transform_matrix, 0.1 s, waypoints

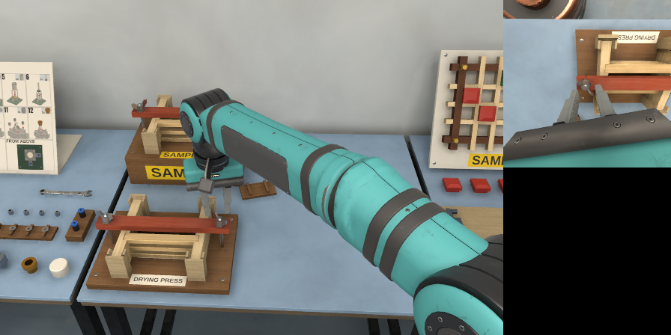R 499 245 139, 0 0 -100, -9 100 0, 31. Camera -200 213 802, 78 -5 -63, -8 -100 -2
matrix: -0.996 -0.093 -0.001 0.499 -0.093 0.996 -0.001 0.245 0.001 -0.001 -1.000 0.139; gripper: 0.031

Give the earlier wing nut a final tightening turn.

matrix: -0.979 -0.203 -0.002 0.502 -0.203 0.979 -0.001 0.293 0.002 -0.001 -1.000 0.169
